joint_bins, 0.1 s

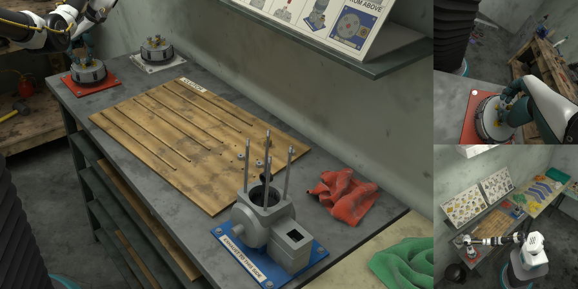R joints 49 15 52 48 -110 -98, 539 -273 100, 0 0 -100, -16 99 0, 18, tips 15 30 124, 24 64 125, 6 63 125, -10 40 66, -22 39 59. Torso joints 449. Base. Camera -788 -653 759, 79 -3 -61, -5 -100 0

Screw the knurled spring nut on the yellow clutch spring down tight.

128 128 128 128 128 128 48 128 128 128 128 128 128 128 128 128 128 128 128 128 128 128 128 128 128 128
